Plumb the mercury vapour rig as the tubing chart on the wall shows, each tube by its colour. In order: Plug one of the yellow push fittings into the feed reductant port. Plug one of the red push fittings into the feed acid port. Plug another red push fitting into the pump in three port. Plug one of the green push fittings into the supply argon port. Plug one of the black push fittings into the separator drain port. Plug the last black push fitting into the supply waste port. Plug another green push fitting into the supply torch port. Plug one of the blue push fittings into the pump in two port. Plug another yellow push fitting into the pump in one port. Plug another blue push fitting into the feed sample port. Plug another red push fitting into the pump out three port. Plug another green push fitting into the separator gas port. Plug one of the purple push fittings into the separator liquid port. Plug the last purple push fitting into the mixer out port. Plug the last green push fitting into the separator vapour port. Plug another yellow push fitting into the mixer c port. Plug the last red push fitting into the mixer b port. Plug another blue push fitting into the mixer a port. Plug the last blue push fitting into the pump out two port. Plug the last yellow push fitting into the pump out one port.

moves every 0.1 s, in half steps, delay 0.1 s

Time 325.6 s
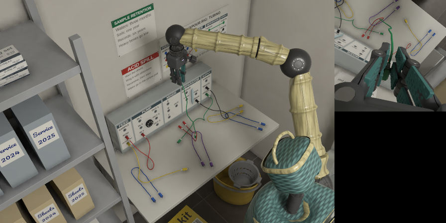C545 R492749549499600501444500417013e608712516

R476504494500464500500
R478504494500468500500e478516516
R482500494500476500500e485514515
R490500497500486500500
R494500497
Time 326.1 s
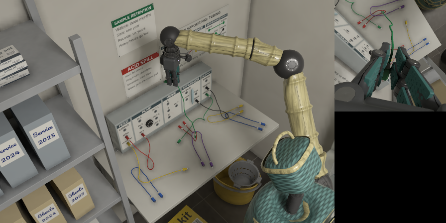C545 R487749548498600500469500405013e603715520

R498500498500498500500
hold
hold
hold
hold
R500546500
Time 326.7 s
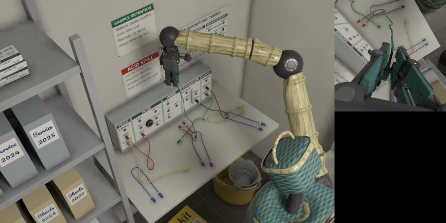C545 R486750548498600500470500404013e602716520

R500588500
R496582498
R493546493e501510514
R493516491
hold
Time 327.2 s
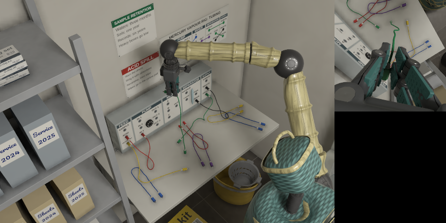C545 R485765547498600500470500405013e604718524

hold
hold
hold
hold
hold
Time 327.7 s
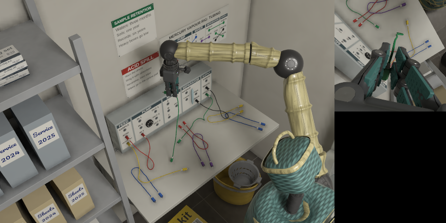C545 R485765547498600500470500404013e604718524

hold
hold
hold
hold
hold
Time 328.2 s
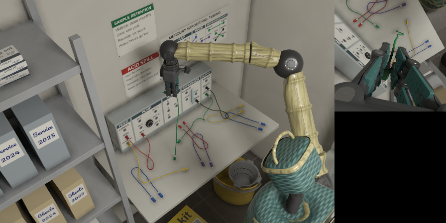C545 R485765547498600500470500404013e604718524

hold
hold
hold
hold
hold
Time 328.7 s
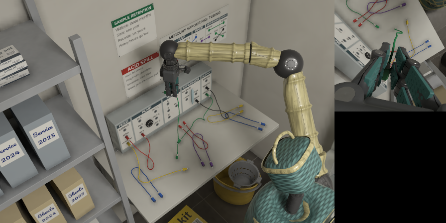C545 R485765547498600500470500404013e604718524

hold
hold
hold
hold
hold
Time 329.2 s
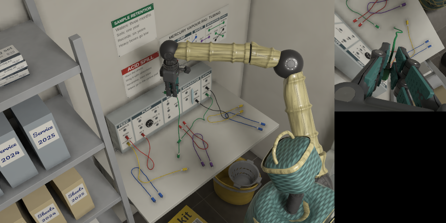C545 R485765547498600500470500404013e604718524

hold
hold
hold
hold
hold
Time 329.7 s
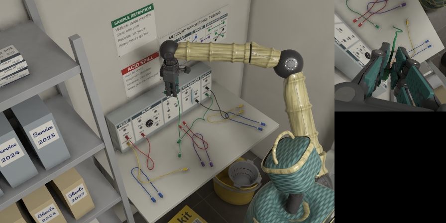C545 R485765547498600500470500404013e604718524

hold
hold
hold
hold
hold
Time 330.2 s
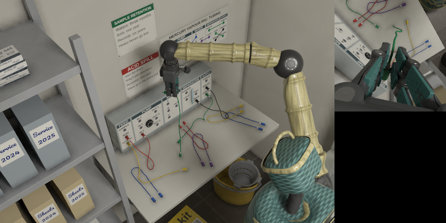C545 R485765547498600500470500404013e604718524

hold
hold
hold
hold
hold
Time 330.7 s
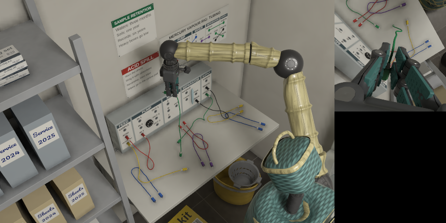C545 R485765547498600500470500404013e604718524

hold
hold
R522486506500502500500
R545472512500504500500
R573460518500506500500
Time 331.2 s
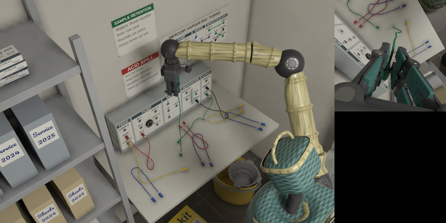C545 R486764547498600500470500405013e605718524

R590458524500508500500e578492503
R596464527500510500500e586498508
R600472529500510498500e588500506
R602478527500510498500e588502504
R604484527500510498500
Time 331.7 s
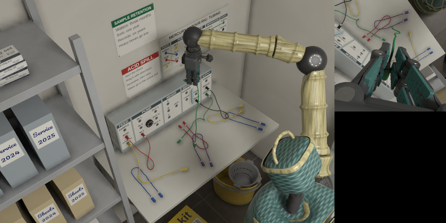C545 R512755554498600501462500408013e626716525

R606488527500510498500
R604494527498510498500
R604498527498510498500e590522506
R606502527500510498500e590528506
R603510533500512498500e586532506
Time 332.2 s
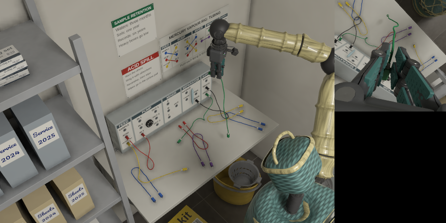C545 R538753560498600500454499411013e651719525

R597518541500512498500e578536507
R584534552500512498500e567538512
R569548560500514498500e555540517
R548564567500514498500
R526574571500512498500
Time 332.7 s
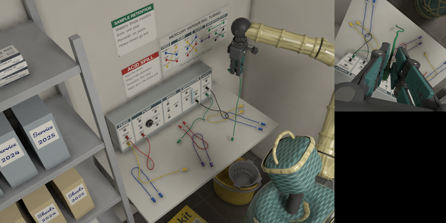C545 R564762574498600500443499417013e672729528

R504580569502512498500
R488582567502512500500e485526533
R480582567502510500500e477526536
R476584566502510500500e469524533
R474584566502510500500e465522533
